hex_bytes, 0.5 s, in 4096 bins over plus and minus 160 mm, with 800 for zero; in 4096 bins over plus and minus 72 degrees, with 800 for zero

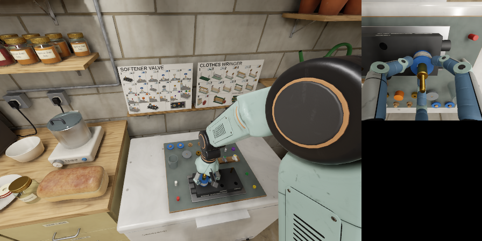R 106 605 337, 0 100 0, -93 0 36, 38, tips 0 -26 147, 24 14 147, -23 13 147. Base. Camera 704, 0 63 78, 100 0 0

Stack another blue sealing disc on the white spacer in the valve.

7FD80385F800800800D628008008008008008007FD813804800800800
